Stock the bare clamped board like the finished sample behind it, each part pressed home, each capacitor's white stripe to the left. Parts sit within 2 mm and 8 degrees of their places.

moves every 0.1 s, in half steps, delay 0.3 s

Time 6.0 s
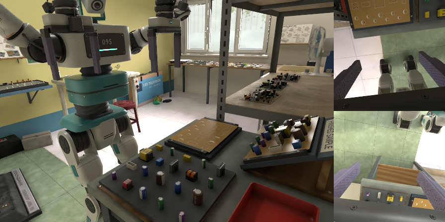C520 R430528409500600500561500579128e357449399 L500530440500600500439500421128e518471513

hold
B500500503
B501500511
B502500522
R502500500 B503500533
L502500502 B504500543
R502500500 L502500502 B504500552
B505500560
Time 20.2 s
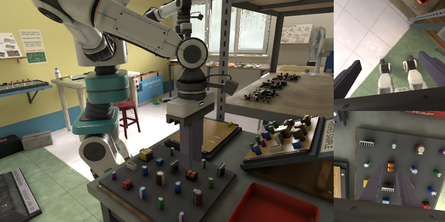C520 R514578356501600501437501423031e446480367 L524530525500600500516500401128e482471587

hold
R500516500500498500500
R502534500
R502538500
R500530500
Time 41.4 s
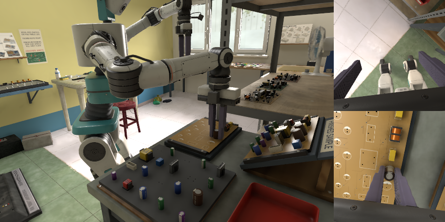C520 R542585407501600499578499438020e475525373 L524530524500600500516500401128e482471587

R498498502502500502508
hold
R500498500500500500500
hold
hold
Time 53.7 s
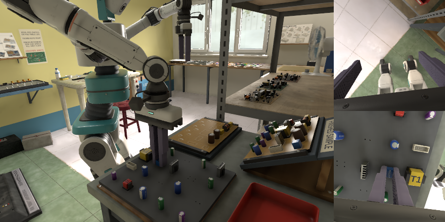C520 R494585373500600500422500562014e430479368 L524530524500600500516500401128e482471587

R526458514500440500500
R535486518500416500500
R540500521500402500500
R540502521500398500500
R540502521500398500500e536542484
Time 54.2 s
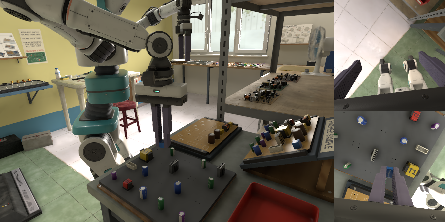C520 R498573375500600500405500531014e427478369 L524530525500600500516500401128e482471587

R540502521500398500500
R540500521500398500500
R540500521500398500500
R540500521500398500500
R540500521500398498500
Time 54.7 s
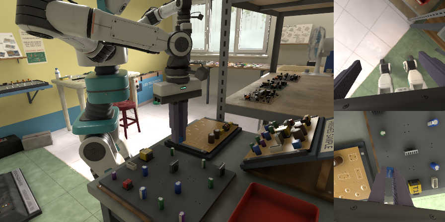C520 R510573381500600500427500432014e439490364 L524530524500600500516500401128e482471587

R540500521500398498500
R540500521500398500500
R540502521500398500500
R541504519500400500500
R535516518500412500500
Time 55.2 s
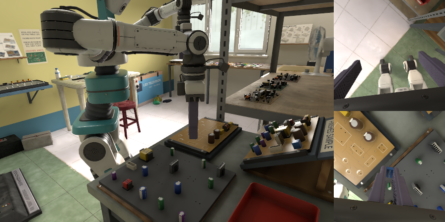C520 R521573387500600500515500401014e450500363 L524530525500600500516500401128e482471587

R527532516500430500500
R514542509500458500500
R505542503500484498500
R502526500500496498500
R500510498500498500500
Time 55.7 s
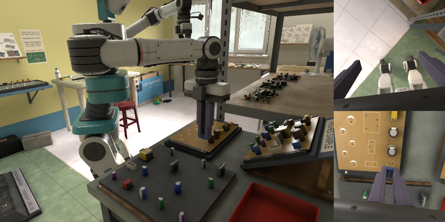C520 R529578392500600500575500434014e459509364 L524530525500600500516500401128e482471587

hold
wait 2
R500502500
R500508500
R500514500
R500524500
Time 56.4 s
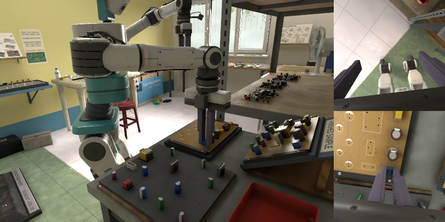C520 R529583392500600500578500437014e459511365 L524530525500600500516500401128e482471587

R498536500
R498540500
R498542500
hold
R498538500
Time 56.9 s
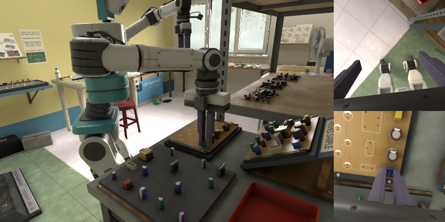C520 R530585392501600500578499437014e459511365 L523530525501600500516500401128e482471587

R498520500
R498502500
R500498500
hold
hold
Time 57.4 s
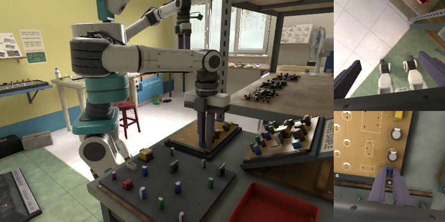C520 R530585392501600500578500437014e459511365 L524530525500600500516500401128e482471587

hold
R500498500498500500510
R498498500498500500508
hold
hold
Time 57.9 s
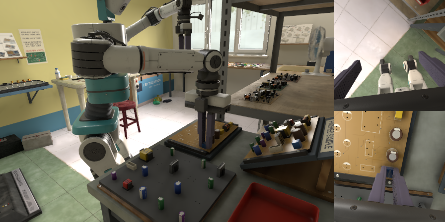C520 R530585392500600500578500437014e460511365 L524530524500600500516500401128e482471587

hold
hold
hold
hold
hold
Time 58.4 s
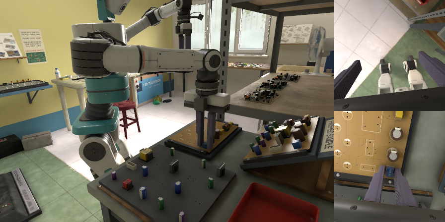C520 R529585392500600499578499437022e459511365 L524530525500600500516500401128e482471587

R502480502
R500458500502500500509
R497446497
R492450492500494500500
R468470477500474500500
R442490456500452502500
R418498437500432502500e411420495
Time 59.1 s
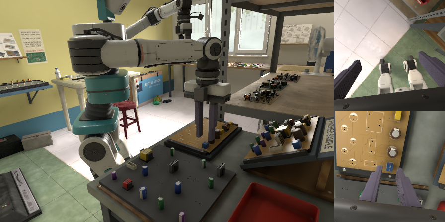C520 R529576391500600500578500438031e459509364 L524530525500600500516500401128e482471587

R402500425500420500500
R397500422502416500500
R395500421500414502500
R397498420500414500500
R397500422500414502500e413476530
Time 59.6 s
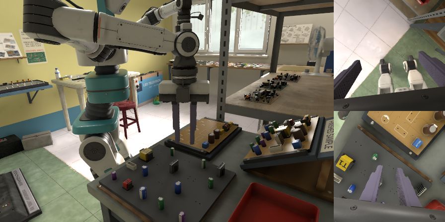C520 R509574376500600500599500490031e439491363 L524530524500600500516500401128e482471587

R400504424500416502500
R413510431500424502500
R439520452500448502500
R465528474500470502500
R486522489
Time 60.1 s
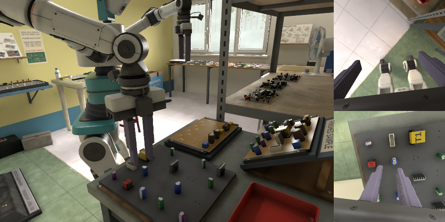C520 R481574355501600500577499564031e414480371 L524530525500600500516500401128e482471587

R497508497498496502500
hold
hold
R500520498
R502538498500502500500
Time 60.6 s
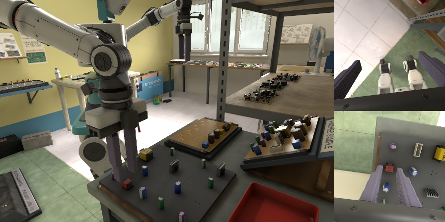C520 R474579349500600500563500578031e409481373 L524530525500600500516500401128e482471587

R502536500
R500524500
R500512500
hold
hold
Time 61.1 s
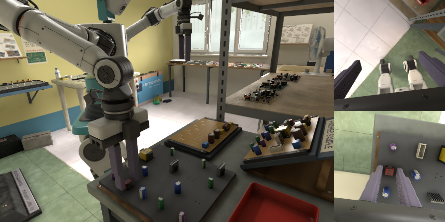C520 R475585349500600500563500577031e412483371 L524530524500600500516500401128e482471587

R500500500500500500469
hold
hold
hold
hold
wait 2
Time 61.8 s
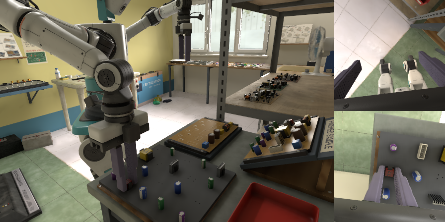C520 R475586349500600500563500577017e412483371 L524530525500600500516500401128e482471587

hold
R500480500
R502456502500502500500
R508438510500516500500e488488510
R518434520500534500500
R536458541502560500500
R549486556502584500500
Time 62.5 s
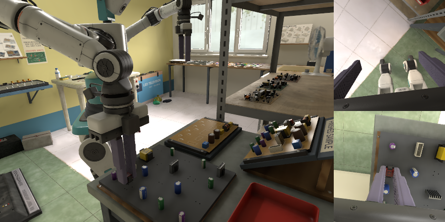C520 R475578350500600499567500574017e410481373 L524530525500600500516500401128e482471587

R556500564500598500500
R557502566500602498500
R559500566500604498500e546500486
R559500566500604498500e551510483
R559502566500604498500
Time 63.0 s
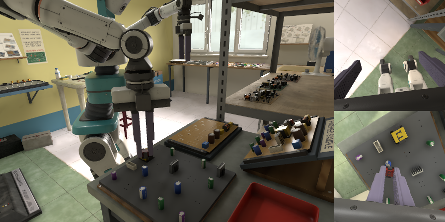C520 R488572365499600499600501506017e419476371 L524530525500600500516500401128e482471587

R557502566500604498500
R557500566500604498500
R557500566500604500500
R557500566500604500500
R559500566500604498500
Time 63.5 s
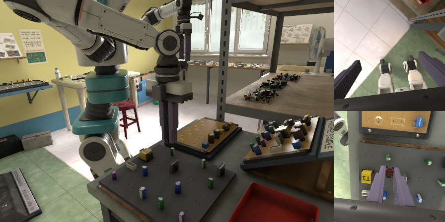C520 R502572381500600500568500426017e432479368 L524530525500600500516500401128e482471587

R559500566500604498500
R557502566500604498500
R557502566500604500500e585648515
R559500566498604500500
R559500568498602500500e593598550
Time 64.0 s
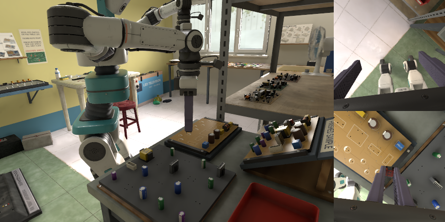C520 R518572400500600500476500403017e451496364 L524530525500600500516500401128e482471587

R557502568500602500500e584542547
R557500568500604500500e576510544
R557500568498604500500e572498545
R559500566498602498500e569494548
R557502564500600498500e560504550
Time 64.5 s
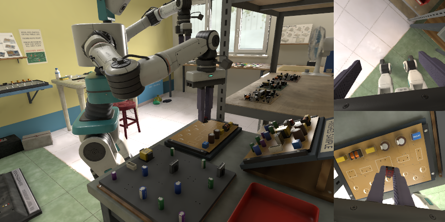C520 R534572418499600500406499466017e475525373 L524530525500600500516500401128e482471587

R549516556500588498500
R537532545500570498500
R523544526500542498500
R508544510500518498500e500526510
R500526502e495520503
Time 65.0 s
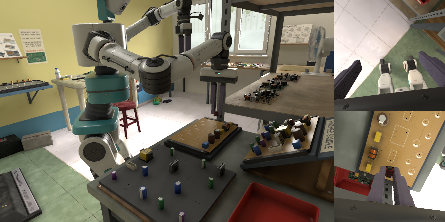C520 R549575435499600500415500552017e493527387 L524530525500600500516500401128e482471587

R500508500
hold
hold
R500502500
R500504500
R500508500
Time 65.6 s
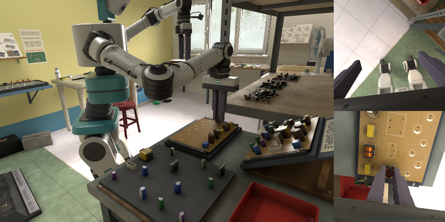C520 R551582437500600500422500563017e494532391 L524530525500600500516500401128e482471587

R500512500
R500522500
R500530500
R500534500
hold
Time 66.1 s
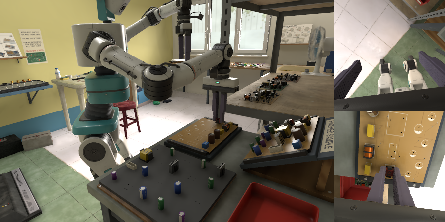C520 R551583437501600500422501563017e494532391 L524530525500600500516500401128e482471587

R500520500
R500502500
R500500500
hold
hold
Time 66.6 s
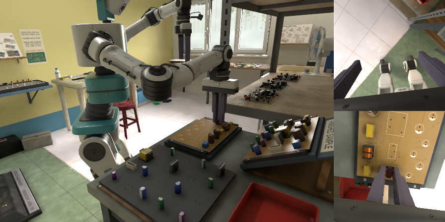C520 R551584437501600500422501563017e494533390 L524530525500600500516500401128e482471587

hold
R500500500500498502510
R500500500500498502508
hold
hold
hold
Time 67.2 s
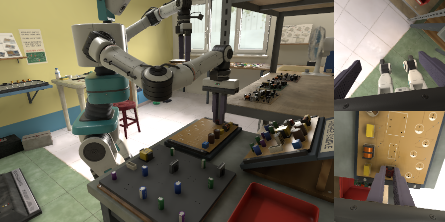C520 R551584437500600500422500563017e494533391 L524530525500600500516500401128e482471587

hold
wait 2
R500478500
R500458498
R497450487
R492456470
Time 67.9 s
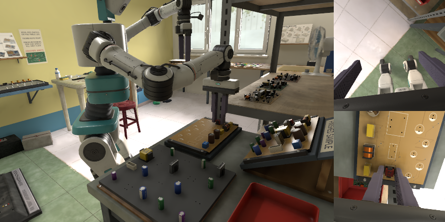C520 R551584437500600500422500562025e494533391 L524530525500600500516500401128e482471587

R487474431
R478492395
R471500373
R470500366
R471500364500502500500
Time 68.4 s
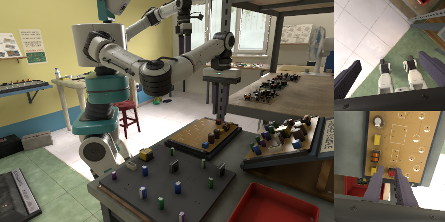C520 R549574430500600500422500562025e492528386 L524530525500600500516500401128e482471587

R471500362
R471500362
R471500364
R471504371
R475510384
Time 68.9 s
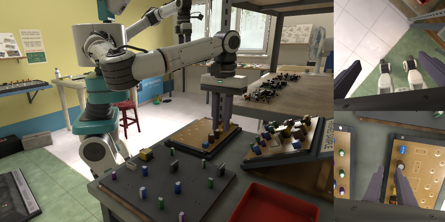C520 R541574389500600500422500563025e468516368 L524530525500600500516500401128e482471587

R481522418
R490530455
R496520483
R499506496
hold
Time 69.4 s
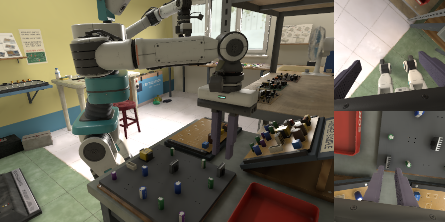C520 R534577360500600501422500563025e460510365 L524530524500600500516500401128e482471587

hold
R502522502
R502542502
R502540502
R502526502
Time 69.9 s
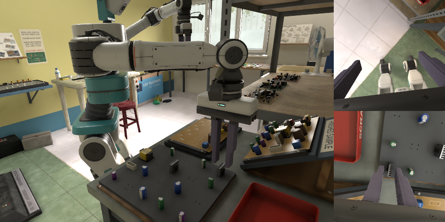C520 R534579359500600500422500563025e459510365 L524530525500600500516500401128e482471587

R500514500
hold
hold
R500500500500500500475
hold
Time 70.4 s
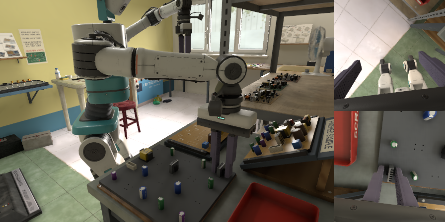C520 R535587359500600500422500563025e460512365 L524530525500600500516500401128e482471587

hold
hold
hold
hold
hold
hold
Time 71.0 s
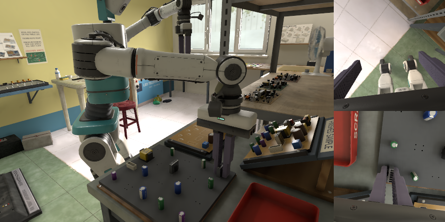C520 R534587359500600500422500563012e460512365 L524530525500600500516500401128e482471587

R500478500
R500456502500496500500
R501438513500484500500
R504434528500466500500
R508458547500440502500
R510486566500416502500
R512500576502402500500
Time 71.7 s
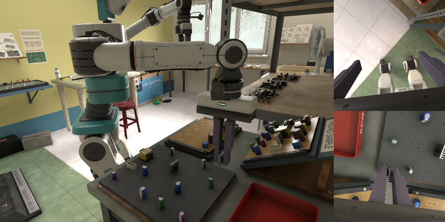C520 R535577361500600500417500556012e459510365 L524530525500600500516500401128e482471587

R509502578502398500500
R511502578502398500500
R511500578502398500500
R511500580502398500500e530516513
R511500578502398500500
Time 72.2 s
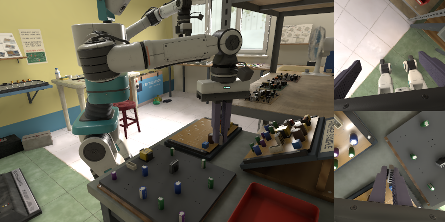C520 R538573382500600500406500465012e465514367 L524530525500600500516500401128e482471587

R511500578502398500500
R511502580502398500500
R511500578500398500500
R511500578500398500500
R511500578502398500500
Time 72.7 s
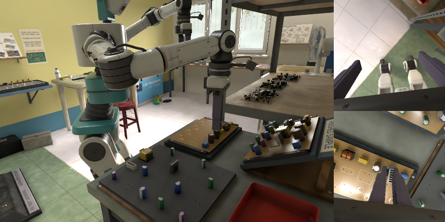C520 R540573402499600500467500406012e472519370 L524530524500600500516500401128e482471587

R510504576502400500500
R508516567502414498500
R507530553502432498500
R503542531502458500500
R501544513500484500500
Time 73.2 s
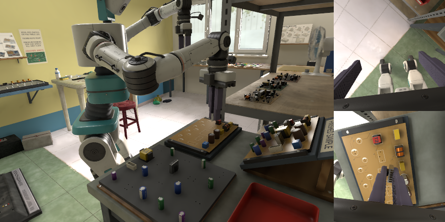C520 R543574423500600500558500419012e484525379 L524530525500600500516500401128e482471587

R502528502500496500500
R500508500
hold
hold
R500502498
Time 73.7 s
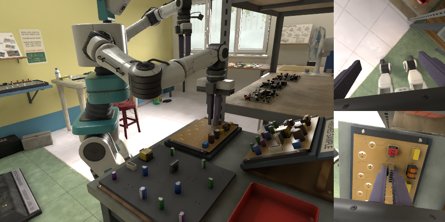C520 R544583429500600500578500437012e487529382 L524530524500600500516500401128e482471587

R502504498
R500508498
R500512500
R500522500
R500534500
R500536500
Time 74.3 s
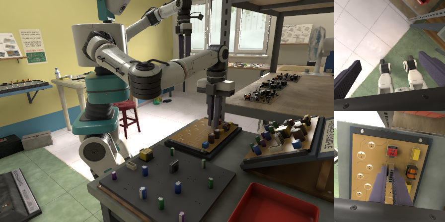C520 R544584429500600500578500437012e486529382 L524530525500600500516500401128e482471587

R500534500
hold
R500530500
R500516500
R500502500
R500498500
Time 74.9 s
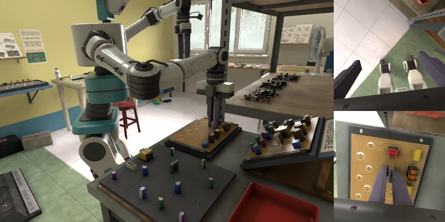C520 R544585429500600500578500437012e486529382 L523530525501600500516500401128e482471587

hold
hold
hold
R500498500498500500510
R500498500498500500508
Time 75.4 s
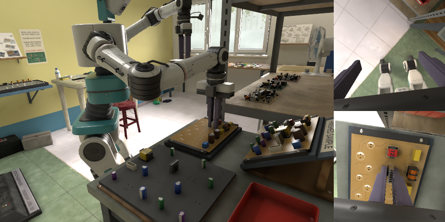C520 R544585429500600500578500437012e486529382 L524530525500600500516500401128e482471587

hold
hold
hold
hold
hold
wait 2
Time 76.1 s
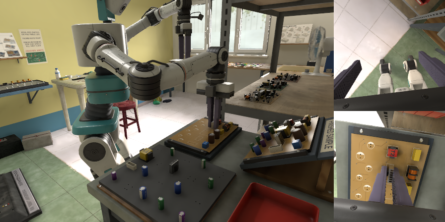C520 R544585429500600500578500437012e486529382 L524530524500600500516500401128e482471587

hold
R500480500
R498458500500500500525
R495448495500504500500
R484450488500512502500
R456470466500532502500
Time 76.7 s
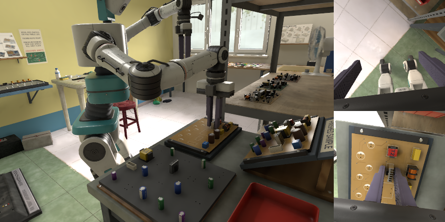C520 R544583429500600500578500437020e487529382 L524530524500600500516500401128e482471587

R427490443500554500500
R404500425500570500500
R392500416502580500500
R390498416502582500500
R388498416500582502500e356364476
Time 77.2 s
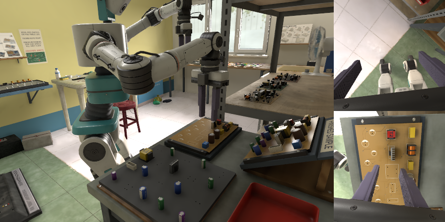C520 R535574421500600499560499420045e478523374 L524530525500600500516500401128e482471587

R388500414500582502500e356372503
R390500414500582500500e361392524
R395502417500578500500
R404508423500570502500
R432520446500548502500
